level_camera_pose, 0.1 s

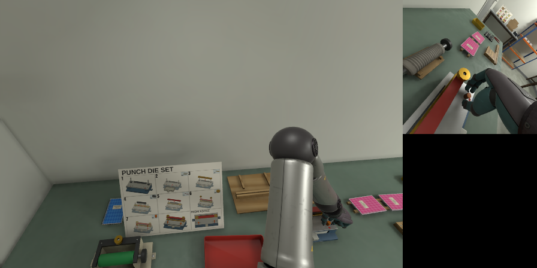R 533 781 413, 0 100 0, 98 0 19, 23, tips 15 28 124, 23 65 125, 6 67 125, -10 42 58, -22 41 53. Base. Camera 845, 0 61 79, 100 0 0
R633695353500600500598500519023t500500500i500500500m500500500r500500500l500500500 B500500500

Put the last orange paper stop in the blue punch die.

R633689353501600500598500519025t500499500i500502500m501500501r500500504l501499503
